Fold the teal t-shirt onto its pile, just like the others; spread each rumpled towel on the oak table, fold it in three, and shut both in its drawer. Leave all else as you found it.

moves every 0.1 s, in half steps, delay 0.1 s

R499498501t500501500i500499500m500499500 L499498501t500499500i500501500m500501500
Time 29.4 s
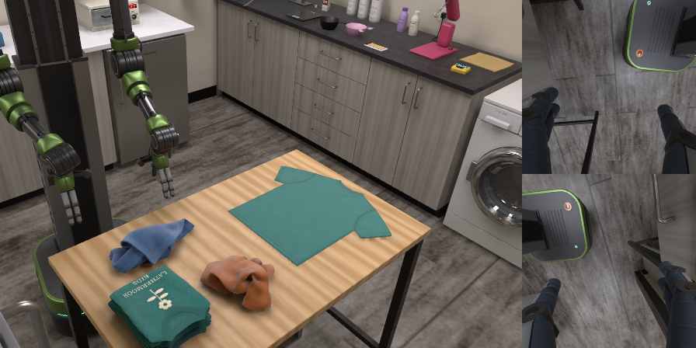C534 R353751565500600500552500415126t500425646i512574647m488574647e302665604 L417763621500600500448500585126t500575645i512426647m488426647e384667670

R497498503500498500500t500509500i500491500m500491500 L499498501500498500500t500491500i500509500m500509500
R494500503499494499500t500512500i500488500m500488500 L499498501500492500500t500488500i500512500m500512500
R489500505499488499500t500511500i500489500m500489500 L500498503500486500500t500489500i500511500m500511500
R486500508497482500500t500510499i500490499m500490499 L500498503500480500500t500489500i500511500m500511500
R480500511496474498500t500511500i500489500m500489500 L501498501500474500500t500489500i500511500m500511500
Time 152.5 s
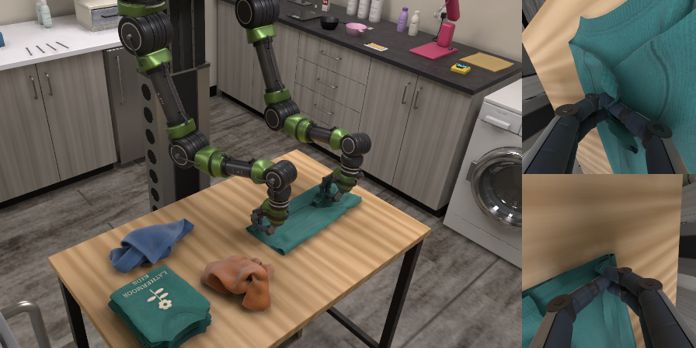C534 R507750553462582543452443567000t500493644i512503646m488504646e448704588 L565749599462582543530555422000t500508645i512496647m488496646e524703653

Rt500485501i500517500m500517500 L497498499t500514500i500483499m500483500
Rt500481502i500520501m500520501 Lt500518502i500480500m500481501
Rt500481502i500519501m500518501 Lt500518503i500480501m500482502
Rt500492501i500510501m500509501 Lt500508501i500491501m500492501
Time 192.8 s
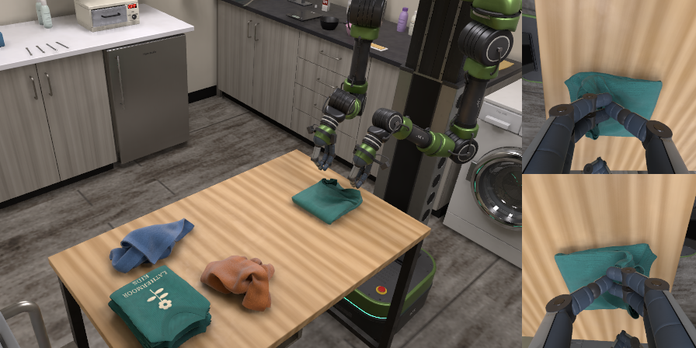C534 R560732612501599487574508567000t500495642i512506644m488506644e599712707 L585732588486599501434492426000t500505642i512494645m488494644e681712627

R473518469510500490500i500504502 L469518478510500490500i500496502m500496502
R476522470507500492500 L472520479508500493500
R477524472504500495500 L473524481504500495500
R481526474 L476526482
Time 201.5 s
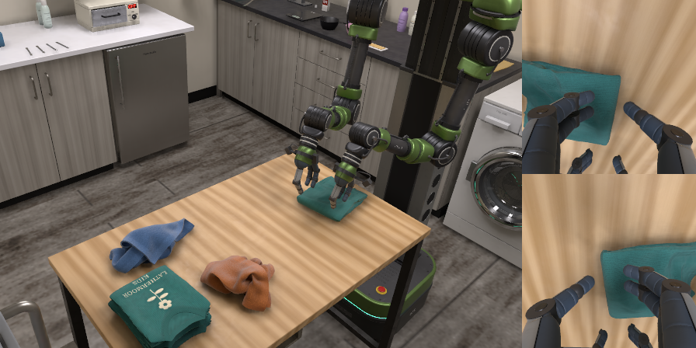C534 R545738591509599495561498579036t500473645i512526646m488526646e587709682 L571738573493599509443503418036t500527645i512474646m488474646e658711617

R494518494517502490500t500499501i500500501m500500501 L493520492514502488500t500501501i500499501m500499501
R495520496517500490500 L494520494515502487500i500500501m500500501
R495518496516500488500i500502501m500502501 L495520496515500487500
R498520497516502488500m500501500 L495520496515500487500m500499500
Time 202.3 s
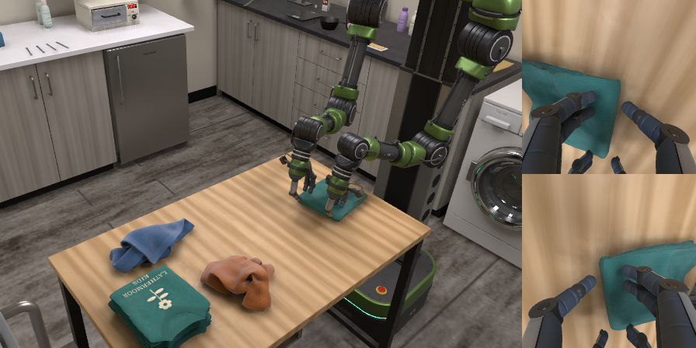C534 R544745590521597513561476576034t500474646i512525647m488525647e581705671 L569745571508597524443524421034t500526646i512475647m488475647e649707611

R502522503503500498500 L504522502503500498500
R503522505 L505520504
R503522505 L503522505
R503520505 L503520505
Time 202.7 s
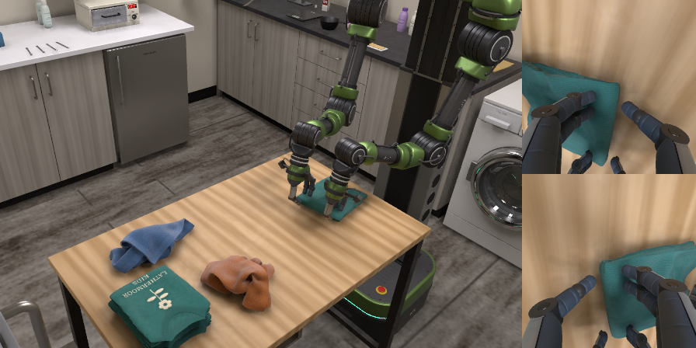C534 R544749590523596517560472575034t500474646i512525647m488525647e581704670 L569749571510596527444528422034t500526646i512475647m488475647e648707611

R504518502 L503518505
R504514502 L505514504
R504508502
hold
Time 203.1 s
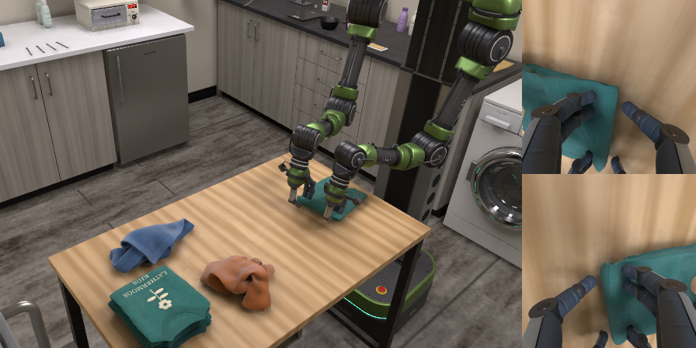C534 R544752591523596517560472575034t500474646i512525647m488525647e581705671 L569752572510596527444528422034t500526646i512475647m488475647e649707611

hold
hold
hold
Li500499499
Rt500499500 Lt500501500
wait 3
Rt500499500 Lt500501500i500500501
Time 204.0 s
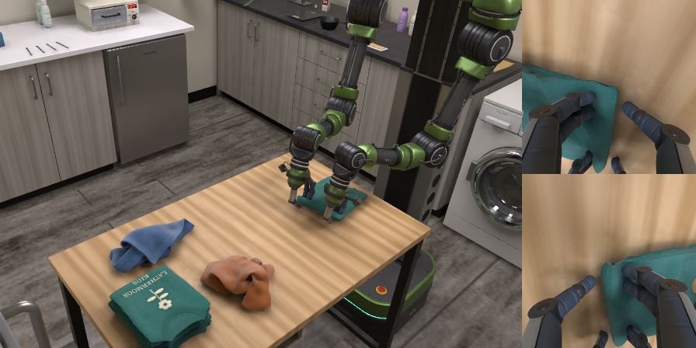C534 R544752591523596517560472575034t500474645i512525647m488525647e581705671 L570752572510596527443528422034t500526645i512475646m488475647e649708611

Rt500500499i500499500m500499500 Lt500500499m500501500
R502500503t500505500i500494500m500495500 Lt500495500i500504500m500505500
R503502505t500504500 L503502505t500496500i500505500
R504500507i500494500m500495500 L504500507i500505500m500505500
R506500506t500504501i500494500m500495500 L505500509t500496500i500505500m500505500
R507500508t500504501i500494500m500495500 L507500508t500496500i500505500m500505500
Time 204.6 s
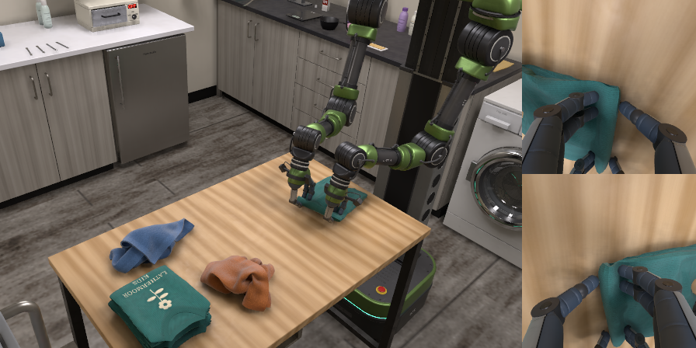C534 R545752591523596517560472575025t500478645i512520647m488520647e581705672 L570752572510596527444528422026t500522645i512479647m488479647e649708611

R507502508t500504500i500494500m500495500 L507502508t500496500i500505500m500505500
R507502508t500506500i500494500m500494500 Lt500496500i500505500m500505500
R507502508t500506500i500493500m500494500 L504502507t500496500i500505500m500505500
R507502508i500493499m500494500 L505502509t500496500i500505500m500505500
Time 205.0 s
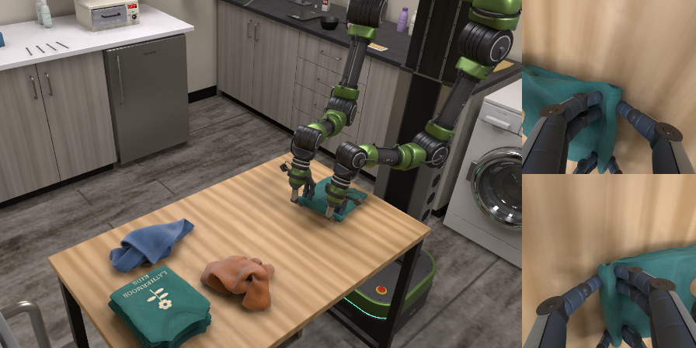C534 R546753592523596517560472575015t500483646i512514647m488515647e582706673 L571753573510596527444528422017t500518645i512484647m488485647e650708612

R507502508t500506500i500493499m500494500 L505502509t500496500i500505500m500506500
Rt500506500i500492499m500493500 L506502506t500496500i500505500m500506500
Rt500507499m500493499 Lt500495500i500505500m500506500
R502504503t500502499i500497499m500492499 Lt500495500i500506500m500507499
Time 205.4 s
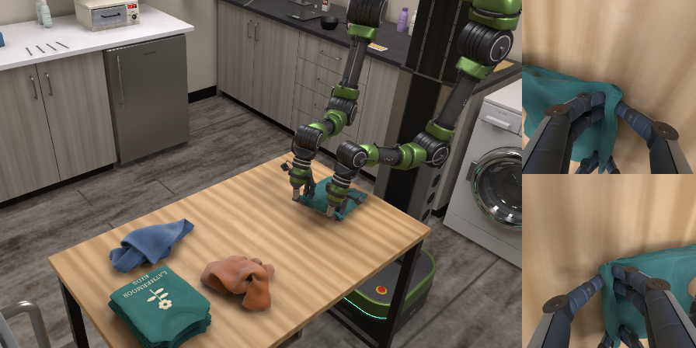C534 R546752593523596517560472575007t500487647i512511648m488511648e583706673 L571753574510596527444528422009t500515646i512488647m488489648e651708613

Rt500504498i500496498m500496498 Lt500495500i500506500m500508499
Rt500511495i500491496m500491496 Lt500499499i500502499
R501504502t500518492i500486494m500487493 L501504502t500494498i500505498m500506498
Rt500521490i500483492m500483492 Lt500487495i500511496m500511495
Ri500483493 Lt500481492i500515494m500516492
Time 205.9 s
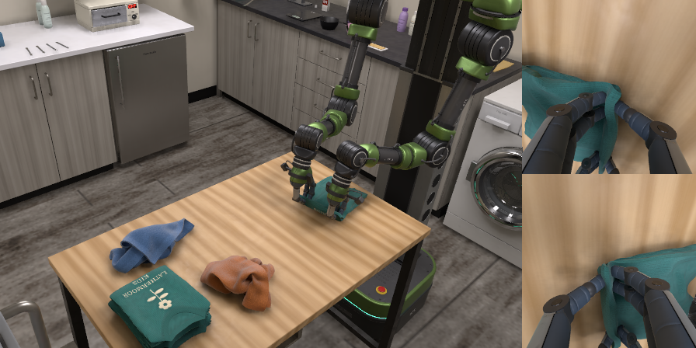C534 R546753593523596517560472575004t500488646i512510647m488509647e583706674 L571752574510596527444528422007t500514646i512489647m488491648e651708613

Rm500484493 Lt500480491i500516493m500517492
Li500516493
Lt500482491
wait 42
R502498503 L504498502498500501500
R503492505498500501500 L505492504
R504482507497500502500 L506484506497500502500
R507474508495500503500 L508476509495500503500
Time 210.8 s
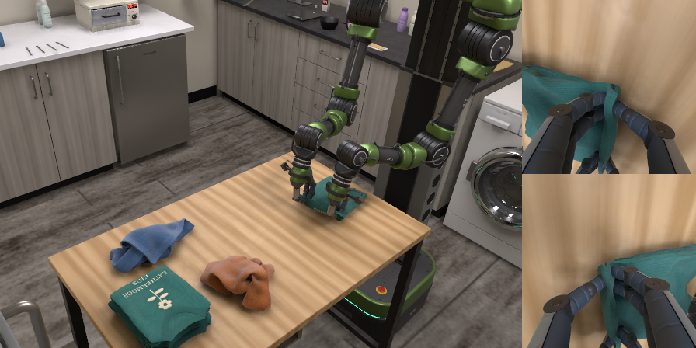C534 R547752594523596517560472575003t500489645i512510647m488509647e583706674 L571752574510596527443527422004t500511645i512490647m488491648e651708613

R509464511493500504500 L510466513494500506500
R511458515494500506500 L511458515494500506500
R512452516494500506500 L511450515494500506500
R512448516494500506500 L512448516494498506500
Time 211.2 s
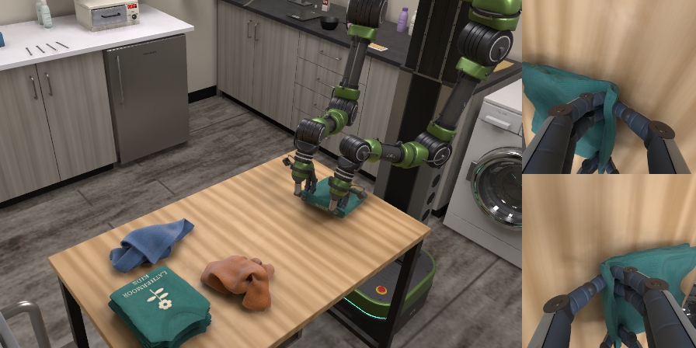C534 R547748595521597514561476576003t500489645i512509647m488509647e584707676 L572748576507597524443524422004t500511645i512490647m488491648e653709614

R512446516493500504500 L514446517494498506500
R515444519493500504500 L514444517492500507500
R516442521492502507500 L516442521491500505500
R517440522491502508500 L517440522490502506500
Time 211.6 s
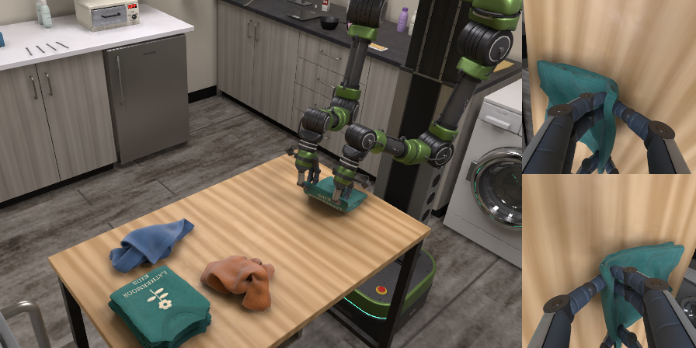C534 R549739597519598510561480576003t500489645i512509647m488509647e586708679 L574739578504598521443519420004t500511645i512490647m488491648e656710616

R517440522489502509500 L518440524491502508500
R518438524489502509500 L518438524489504509500
R518436524489504509500 L519438526489504509500
R518436524489504509500 L519436526487504510500
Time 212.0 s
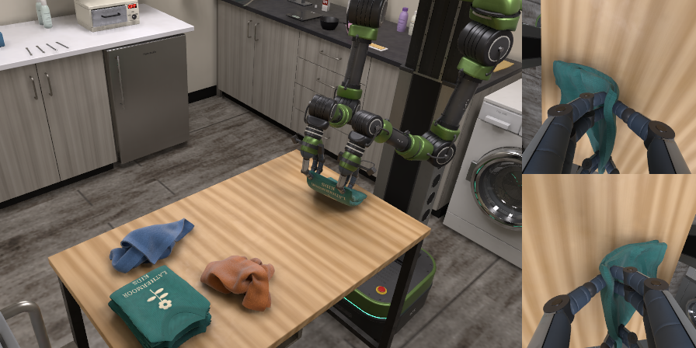C534 R552730600514599504563488577003t500489645i512509647m488509647e588709682 L577730581500599515441512420003t500511645i512490647m488491648e658711618

R518436524489504509500 L518436524487502510500
R517434522489504509500 L517434522489504509500
R517434522489504509500 L516434521489504509500
R514434520489504509500 L515434519489504509500
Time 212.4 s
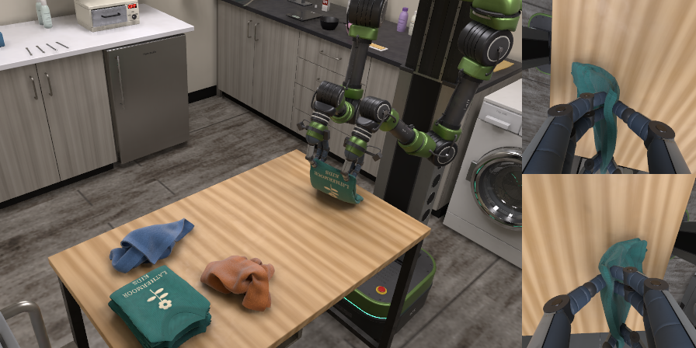C534 R554720604509600498565496576003t500489645i512509647m488509647e590710685 L579720585495600508439504421003t500511645i512490647m488492648e660711620

R513432518489504509500 L512432516489504509500
R511432515489504509500 L510432513489504509500
R509430511489504509500 L505432509491504508500
R505432509491504508500 L503432505491504508500
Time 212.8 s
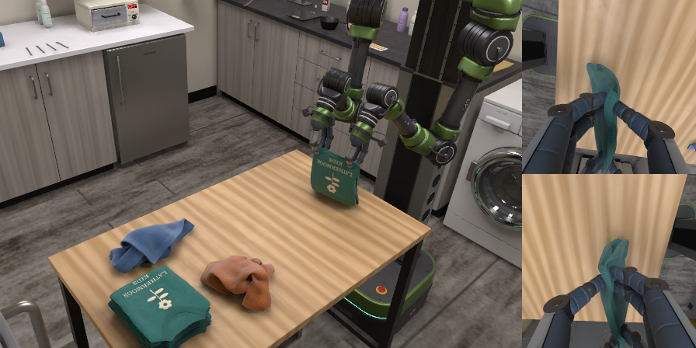C534 R556709606504600491567503574003t500489645i512509647m488509647e590710685 L581709587491600502437496422003t500511645i512490647m488492648e659711620

R500430504492504507500 L500430500492504507500
R498432501492504507500 L496430498492504507500
R496430500492506507500 L492430493492504507500
R495430499493506508500 L491430492492506507500
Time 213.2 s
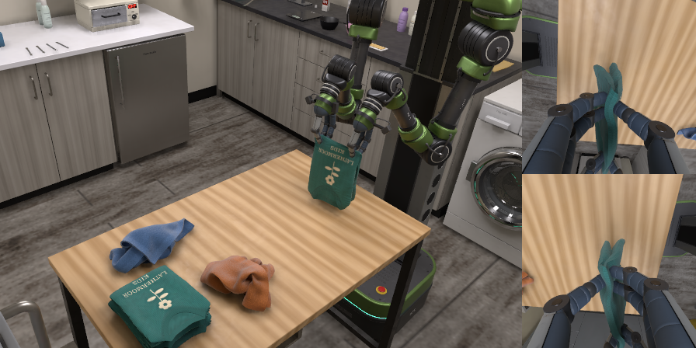C534 R556698607500599486568510573003t500489645i512509647m488509647e589709681 L581699587487599498436490424003t500512645i512490647m488492648e654710619

R494430497493506508500 L489430488492506507500
R492430493492504507500 L488430486492506507500
R491432492494504506500 L486432483492504507500
R490434490494504506500 L486434483492504507500
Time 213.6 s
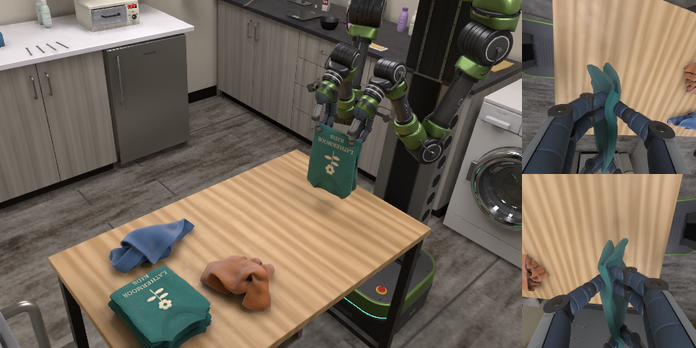C534 R555688606495598483570516570003t500489645i512509647m488509647e587707673 L579688585483598494434484426003t500512645i512490647m488492648e645707616

R488438491494504506500 L486438483494504506500
R491442492494504506500 L487442485494504506500
R492448493494504506500 L488448486494504506500
R493454495494504506500 L489454488494504506500
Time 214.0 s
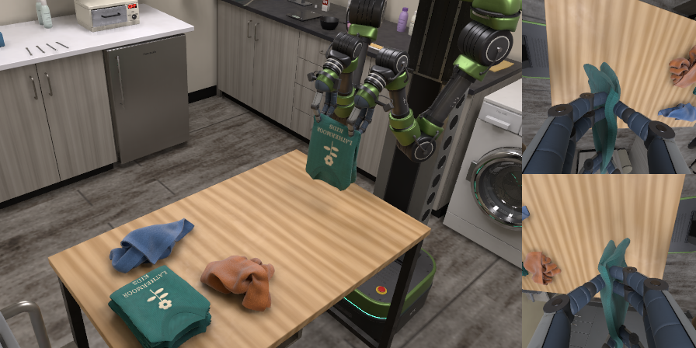C534 R553678604492598480571520568002t500489645i512509647m488509647e584703665 L576678582480598491433480429003t500512645i512490647m488492648e637703613

R493462495 L490462490
R495470496498502504500 L493472492498502504500
L497482495
R500490500 L499490498
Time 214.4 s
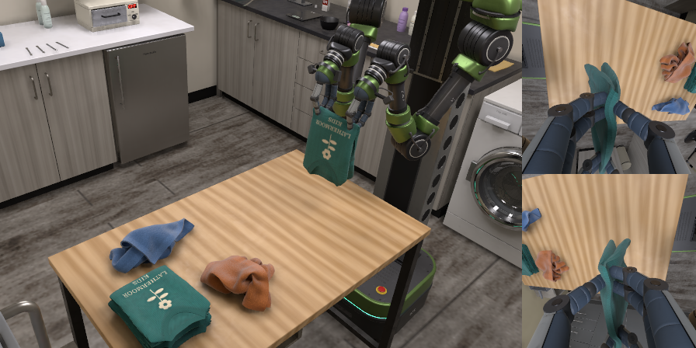C534 R551671603490597477571523566002t500489645i512508647m488509647e582700660 L574671580477597489432476430003t500512645i512490647m488492648e631700610

hold
hold
hold
hold
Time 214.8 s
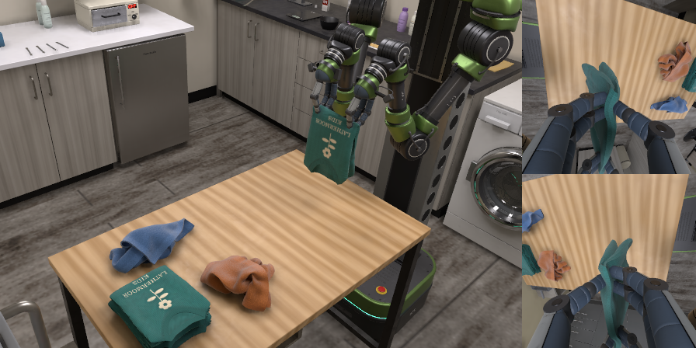C534 R551670603489597477571524566002t500489645i512508647m488509647e582700659 L574670580476597489432476431003t500512645i512491647m488492648e631700610

hold
hold
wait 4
B500498500
B499491500
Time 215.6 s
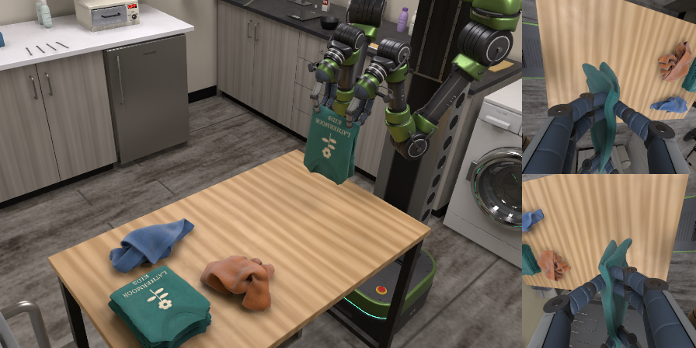C534 R551670603489597477571524566002t500489645i512508647m488509647e582700659 L574670580476597489432476431003t500512645i512491647m488492648e631700610

B497481500
R498498508497500499500 B496469500
R494498513 B494459500
B493450501
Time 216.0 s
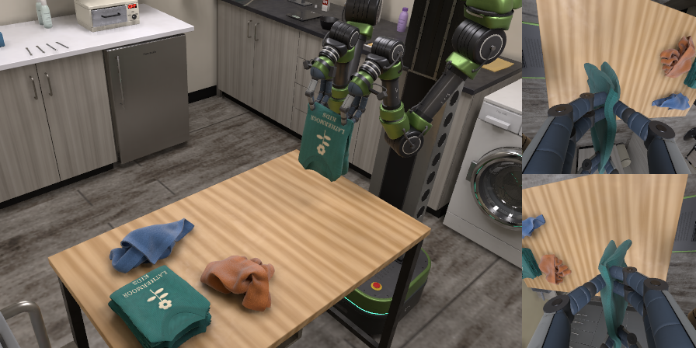C534 R546670610489597477571524566002t500489645i512508647m488509647e577700665 L568671587476597490432476430003t500512645i512491647m488492648e626700616

B492444501
B492439501
B492436501
B492435501
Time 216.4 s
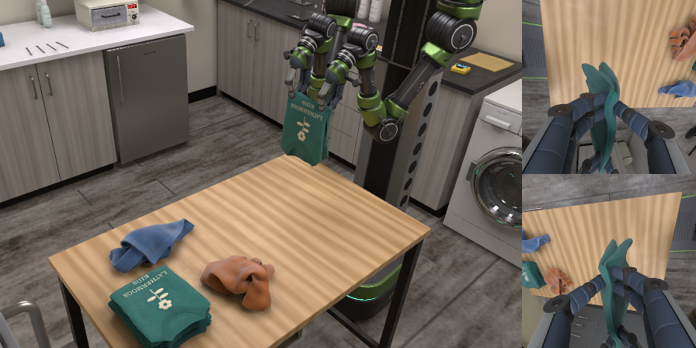C534 R530670630489597477571524566002t500489645i512508647m488509647e563700684 L553670608476597489432476430003t500512645i512491647m488492648e612700635

B491436500
B491440500
B492445500
B494452501
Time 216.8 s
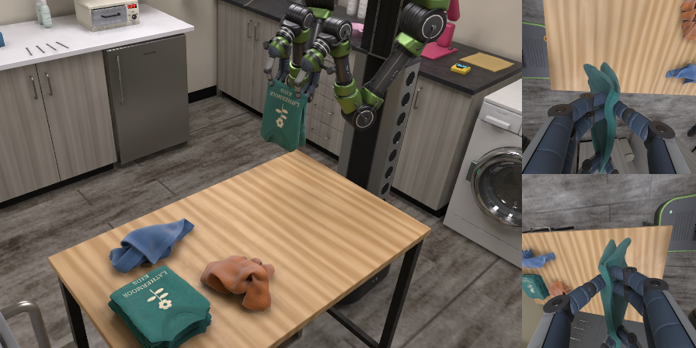C534 R513670653489597476571524566002t500489645i512508647m488509647e546700706 L536670630477597489433476430003t500512645i512491647m488492648e595700657

B495460501
B496471500
B497482500
B499492500
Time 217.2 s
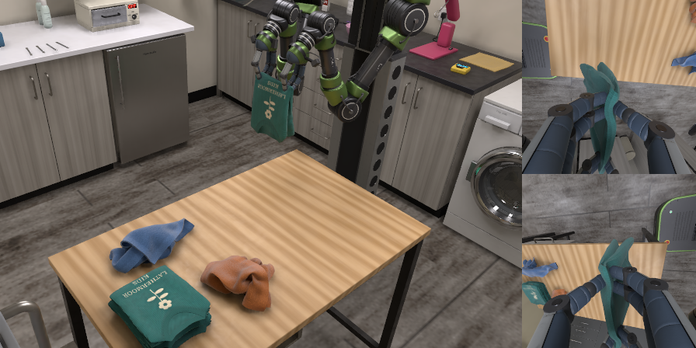C534 R504670665490597476571524566002t500489645i512508647m488509647e535700721 L526670643477597489433476430003t500512645i512491647m488492648e585700671

B500497504
B500495510
B500490517
B501484524
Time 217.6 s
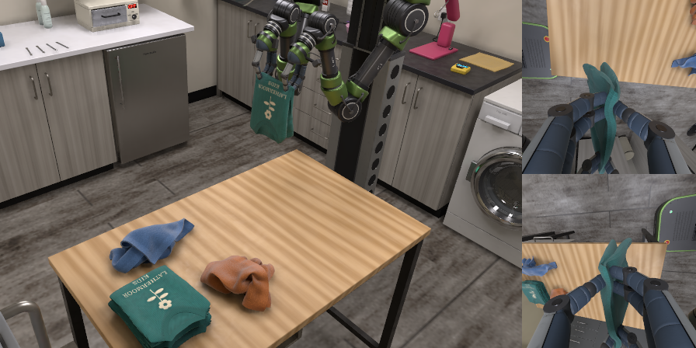C534 R505670664490597476570524568002t500489645i512508647m488509647e534700722 L528671641477597489434476429003t500512645i512491647m488492648e584700673

B501480531
B501475538
B501472544
B501469550
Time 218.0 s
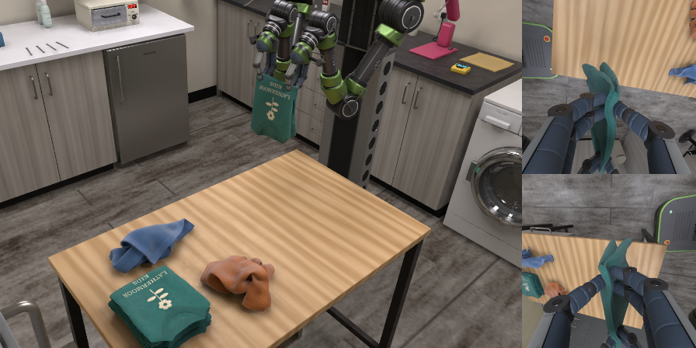C534 R506670661492597475563524574002t500489645i512508647m488509647e530700721 L531670641478597486441476423003t500512645i512491647m488492648e584700677

B502466555
B502462561
B503459566
B503457570
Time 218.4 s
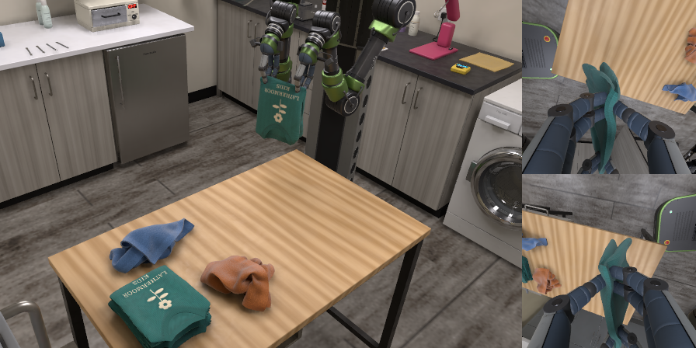C534 R510670655496597474549524584002t500489645i512509647m488509647e523700719 L538670640480597483456476414003t500512645i512491647m488492648e583700684

B503454573
B503452577
B504450580
B504449582
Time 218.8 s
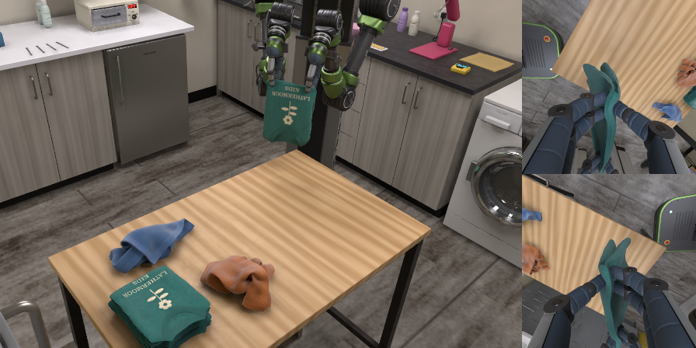C534 R515670649502597474529524593002t500489645i512509647m488509647e514700714 L546670641485597479476476406003t500511645i512491647m488492648e581700694

B504448583
B504448584
B504447585
B504448585
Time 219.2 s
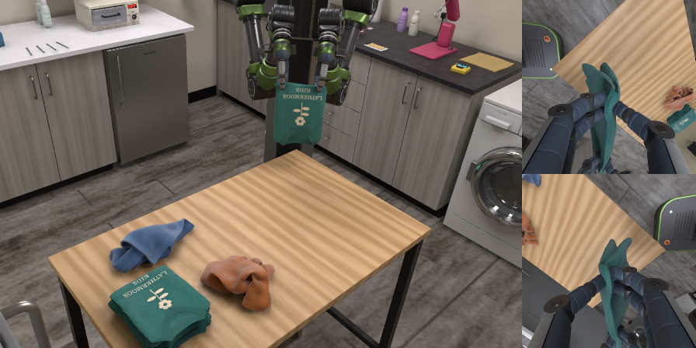C534 R523670644509597476505524597002t500489645i512509647m488509647e506700707 L555670644491597476500476403003t500511645i512491647m488492648e576700704

B504448584
B504449582
B504450580
B504452577
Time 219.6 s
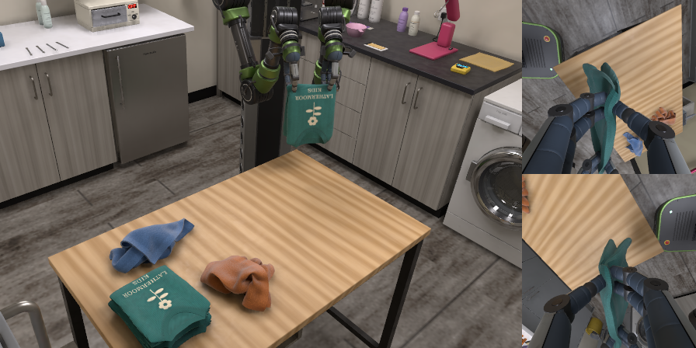C534 R533670641514597479480524595002t500490645i512508647m488509647e500700698 L564670649497597474525476406003t500511645i512491647m488492648e569700712

B503454574
B503456571
B503459566
B502462561
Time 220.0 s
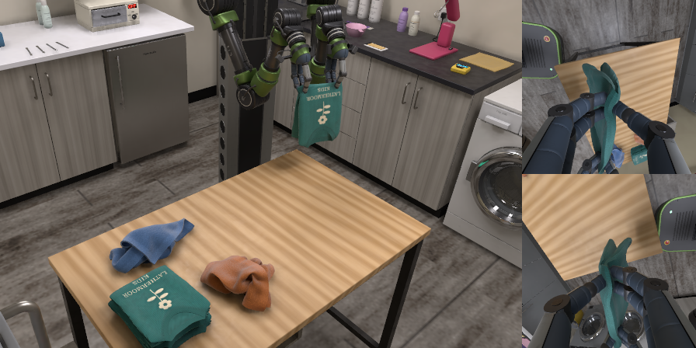C534 R541670640519597482460524588001t500490645i512508647m488509647e497700688 L569670654503597474545476414003t500511645i512491647m488492648e560700717

B502465556
B502468551
B501472545
B501477538
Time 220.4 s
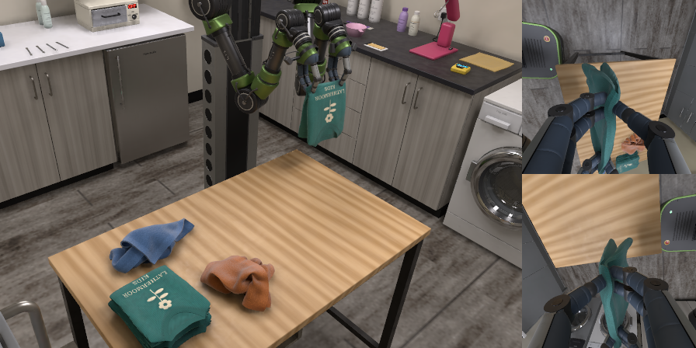C534 R547670640522597486446524581001t500490645i512509647m488509647e496700680 L573670659507597475558476422003t500511645i512491647m488492648e553700720

B501481532
B500484525
B500488518
B500493511
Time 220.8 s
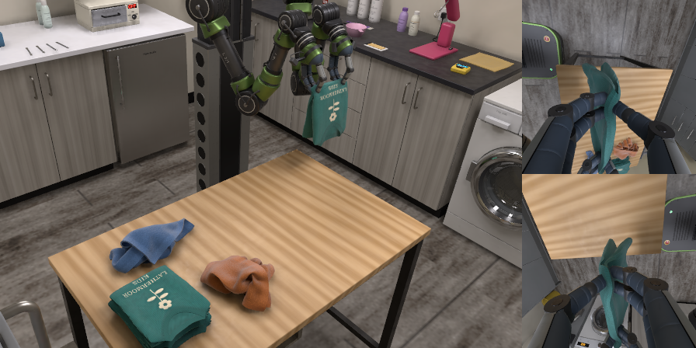C534 R551670641523597488439524576001t500490645i512509647m488509647e496700676 L575670662509597476565476428003t500511645i512491647m488492648e549700721

hold
B500497500
B500493500
B500486501
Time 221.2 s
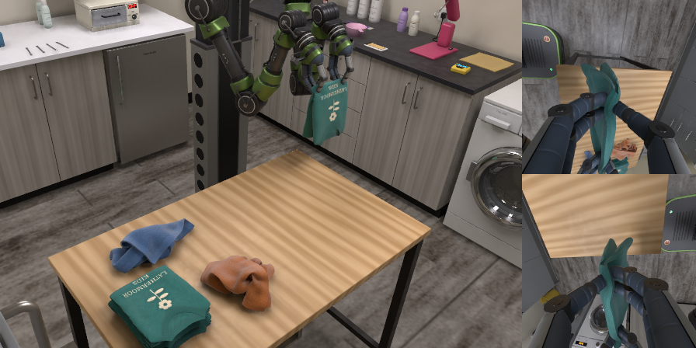C534 R551670641523597488438524575001t500490645i512509647m488509647e496700675 L575670663509597476566476429003t500511645i512491647m488492648e548700721

B500481501
B501475500
B501470501
B501465501
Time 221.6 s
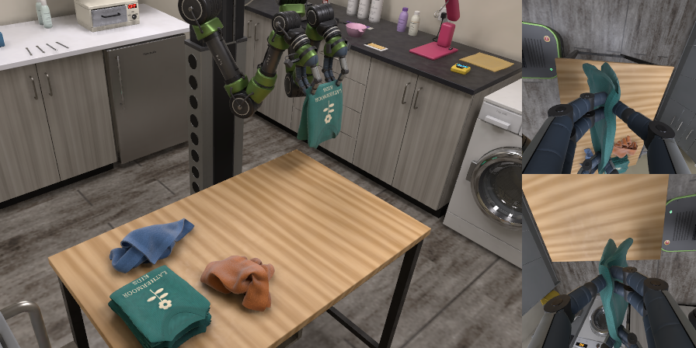C534 R544670635523597488438524575001t500490645i512509647m488509647e490700670 L568670657509597476566476429003t500511645i512491647m488492648e542700716

B501461502
B501457502
R496498500500500500500 B501453502
B501449501
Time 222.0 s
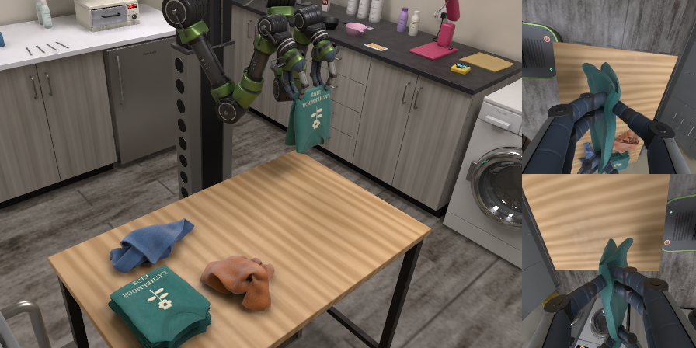C534 R533670624523597488437524574001t500490645i512509647m488509647e479700659 L556670645510597476566476429003t500511645i512491647m488492648e530700705

B501445502
B501441502
B501438502
B502435502
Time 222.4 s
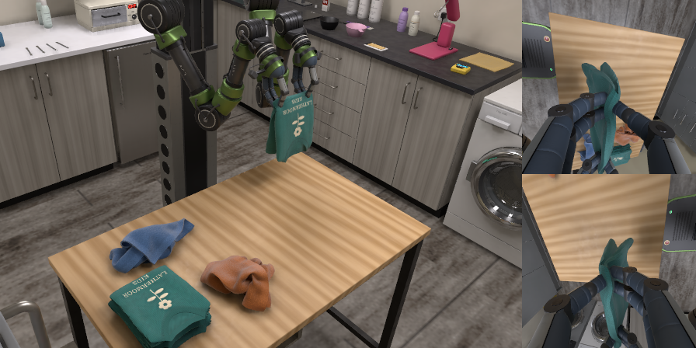C534 R515670608523597488437524574001t500490645i512509647m488509647e462700643 L539670629510597476567476430003t500511645i512491647m488492648e513700689

B502433502
B502431502
B501430503
B502428503
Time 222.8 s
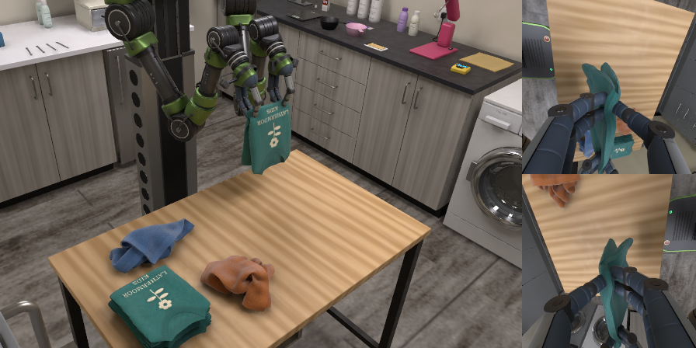C534 R495670587523597488437524574001t500490645i512509647m488509647e442700623 L518670609510597476567476430003t500511645i512491647m488492648e493700670

B502427503
B502427502
B501427502
B501427503
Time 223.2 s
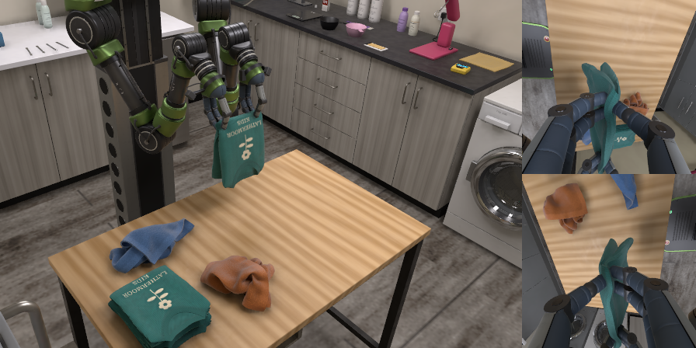C534 R473670566523597488436524573001t500490645i512509647m488509647e420700601 L496670588510597476568476430003t500511645i512491647m488492648e470700648

B502428503
B502429503
B502431502
B501433502
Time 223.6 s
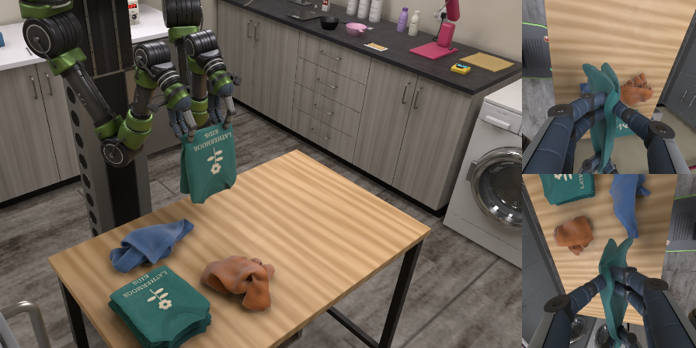C534 R451670545523597489435524572001t500490645i512509647m488509647e398700579 L474670567510597476568476431003t500511645i512491647m488492648e448700627

B501435502
B501437503
B502440502
B502444502
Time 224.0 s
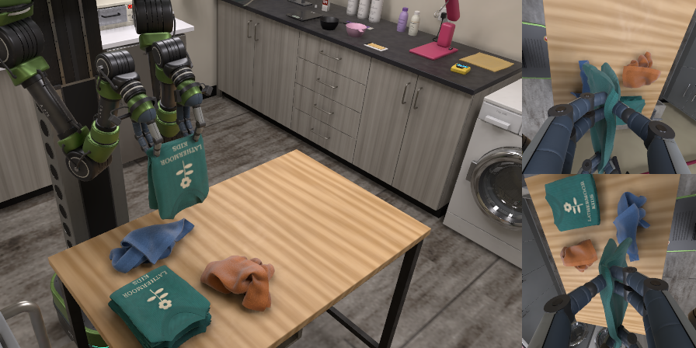C534 R432670525523597489435524572001t500490645i512509647m488509647e378700559 L455670548511597476569476432003t500511645i512491647m488492648e428700607

B501448502
B501452502
B501456501
B501460501
